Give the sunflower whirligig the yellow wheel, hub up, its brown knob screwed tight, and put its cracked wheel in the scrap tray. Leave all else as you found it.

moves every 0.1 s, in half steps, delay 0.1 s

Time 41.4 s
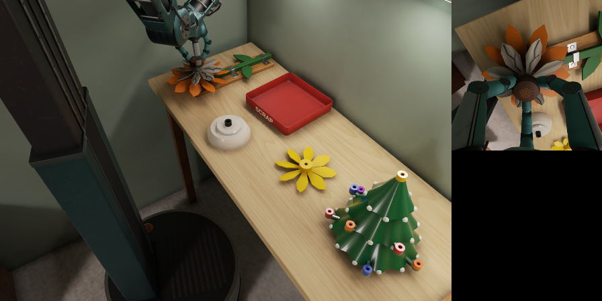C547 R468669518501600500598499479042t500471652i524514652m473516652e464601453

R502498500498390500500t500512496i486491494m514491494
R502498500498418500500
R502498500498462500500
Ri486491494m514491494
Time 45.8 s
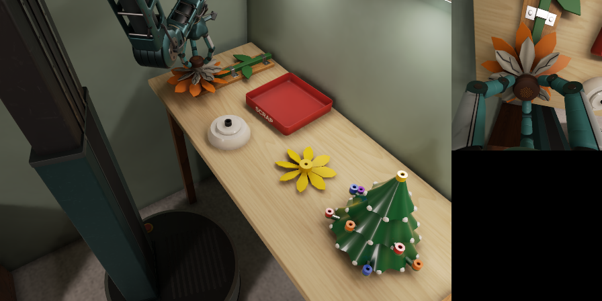C547 R469668518500600500511500401048t500469652i526515653m469518653e455608436

R500500500500490500500t500506498i491495496m509495497
R500500498498440500500t500512496i483490492m517490494
R500500500500410500500t500516493i477487488m522487490
R500498500500396500500t500516494i479488490
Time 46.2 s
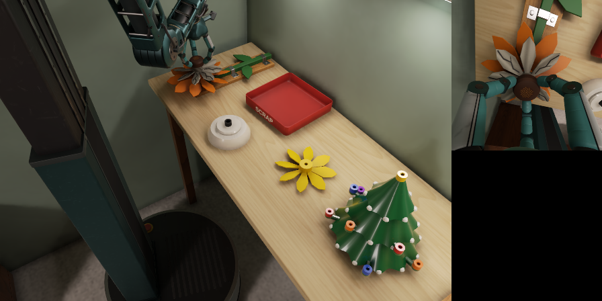C547 R469669518500600500544500410043t500471651i525514652m472516652e457607439

R500496500500390500500m520488491
R500496500500390500500
R502494500500390502500
R502494500500388502500
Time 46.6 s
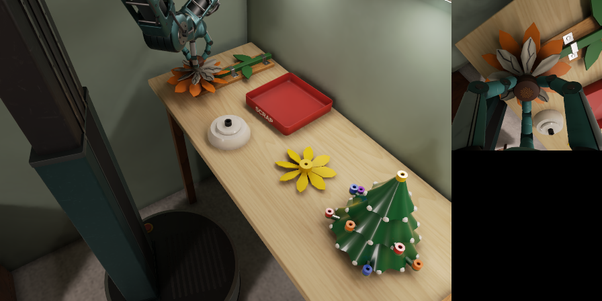C547 R468669518500600500596500471042t500471651i524514652m473516652e463602451

R504494501500388500500
R504492501499390498500
R504492501498404500500
R504492501498444500500
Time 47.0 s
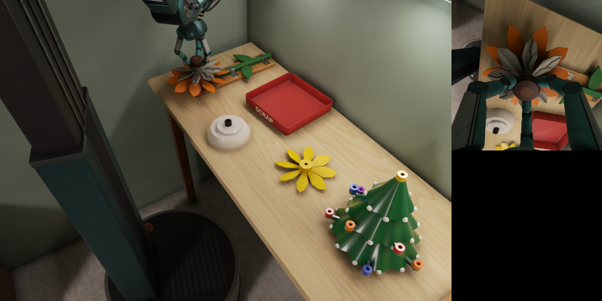C547 R468668519500600501588500548041t500472651i524514652m473516652e466592466

hold
hold
R504498499500546498500
R504496499500592498500
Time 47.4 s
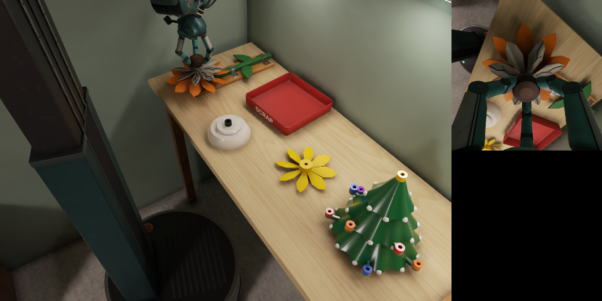C547 R468668519500600500586500552041t500472651i524514652m473516651e465591467

R504496499500610500500
R502494499500602500500
R499484496500564500500
R498476491502524500500
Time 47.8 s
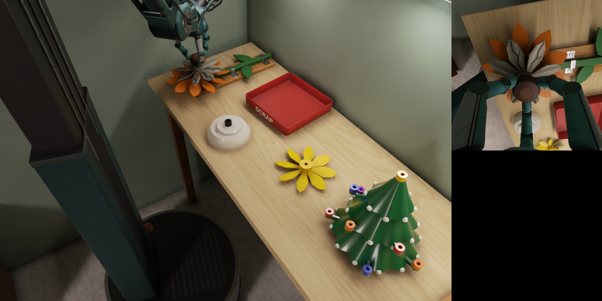C547 R469665518500600500597500478041t500472651i524514652m473516651e464601452

R500476473511508499500t500515494i481488491m519488492
R500484449517506498500i481488491m519488492
R502492424521510497500i481488491m519488492
R502496410526514496500i481488491m519488492
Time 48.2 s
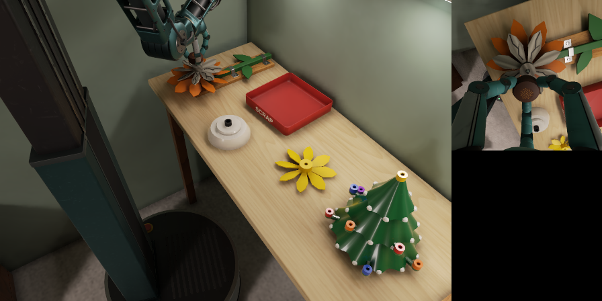C547 R469662511501600509596501472041t500472651i524514652m473516652e461606442

R501500403524516496500i481487491m519487492
R502506402515518498500i481487491m519487492
R502520408506518499500i481487491m519487492
R503536414500518502500i482487491m519487492
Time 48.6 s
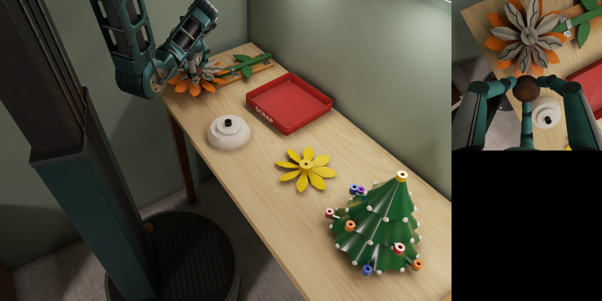C547 R469662490505597523592504460041t500472651i524514652m473516652e451611415

R503556431488520505500i482487491m519487491
R503572447478518507500i482487491m519487491
R502584466471516507500i482487491m519487491
R502588482473514508500i482487491m519487492
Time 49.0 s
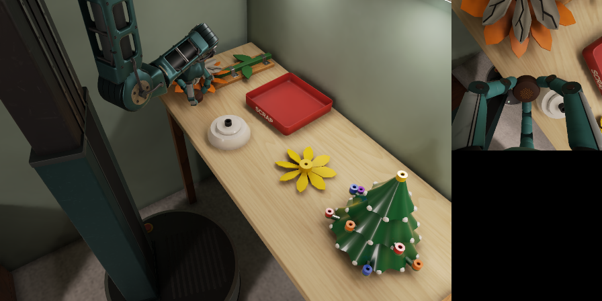C547 R469678475503600509584502446041t500472651i524514652m473516652e445611407

R501582494482510506500i482487491m518487492
R500568498491504504500i482487491m518487492
R500546500i482487491m518487491
R500526500500500500500i482487491m518487491
